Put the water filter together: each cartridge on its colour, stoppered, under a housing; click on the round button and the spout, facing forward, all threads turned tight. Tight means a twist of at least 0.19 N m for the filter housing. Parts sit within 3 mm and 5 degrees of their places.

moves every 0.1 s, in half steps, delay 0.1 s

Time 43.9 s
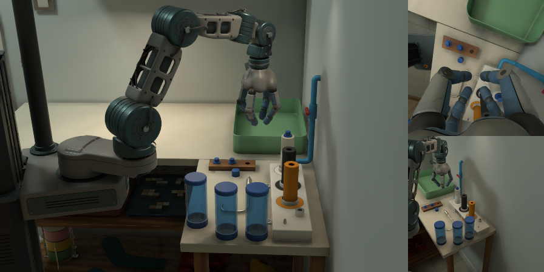C523 R537658636500600500585500447032t500475657i525500657m500526658r474500657e482578594

R429554543500510502500
R440568536500512502500
R454580527500512502500
R469586518502512500500e509522519
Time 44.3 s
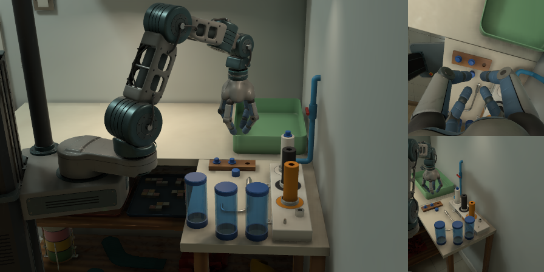C523 R523671645500600499580500441032t500475657i525500657m500526658r474500657e477576597

R481582511502510500500
R490564503
R496542502500504500500
R500518502
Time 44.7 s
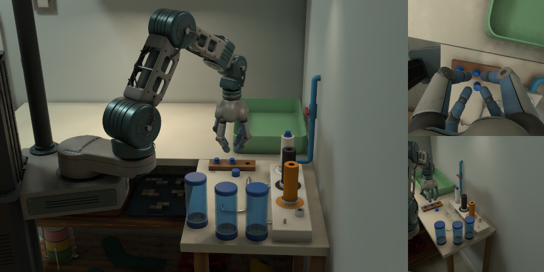C523 R520686647499600500577500436032t500475657i525500657m500526658r474500657e480581602

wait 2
R500500500
hold
R500516498
R500544498502500500500
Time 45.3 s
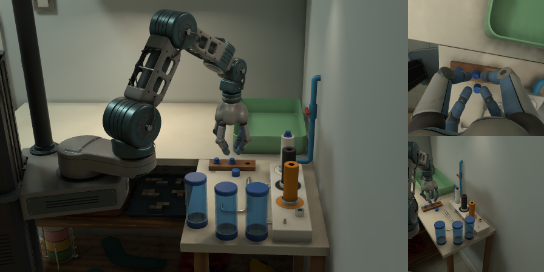C523 R520688647500600500576500435032t500475657i525500657m500526658r474500657e480581603

R500554498
R500540498
R500520500
hold
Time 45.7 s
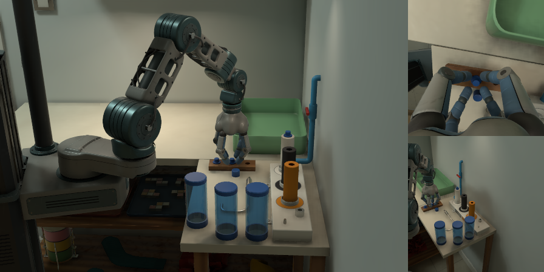C523 R520696647500600500576500435032t500475657i525500657m500526658r474500657e483585605

R500502500
Rt500505501i495500501m500494500r505500501
Rt500511500i489500500m500488500r511500500
Rt500512500i488500500m500488500r512500500
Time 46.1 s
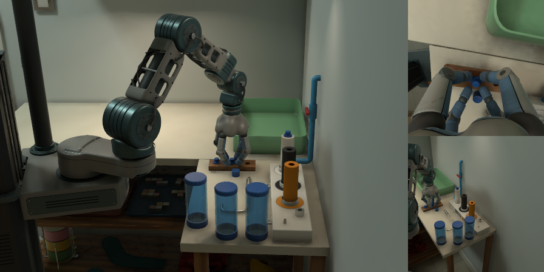C523 R520697646500600500576500435026t500477658i523500658m500523658r477500658e483585606

Rt500502499i496500499m500497499r504500499
Rt500503497i494500496m500494496r505500496
Ri494500496m500494495r505500496
Rt500506498i490500496m500490496r509500496
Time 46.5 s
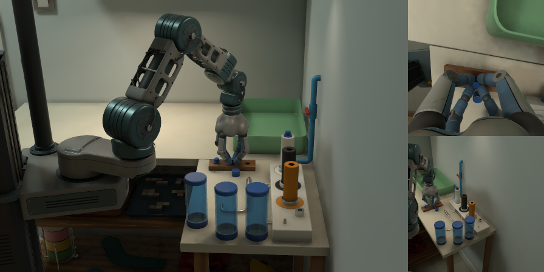C523 R520697647500600500576500435013t500484656i516500657m500516657r484500656e483585606

Rt500506498i490500496m500490496r509500496
Rt500507498i489500495m500489496r510500496
Rt500507497i489500495m500489495r511500495
Rt500508496i488500494m500488494r513500494
Ri487500493m500487493
R500490500
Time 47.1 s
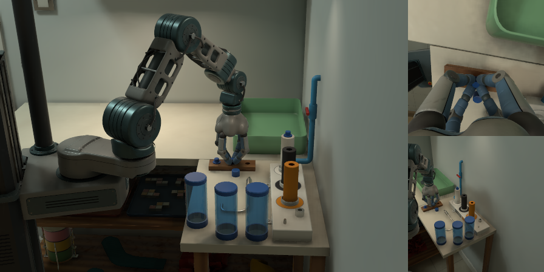C523 R520697647500600501576500435010t500485656i514500656m500515656r485500656e483585605

R500466500
R502434496
R505410492
R515400483
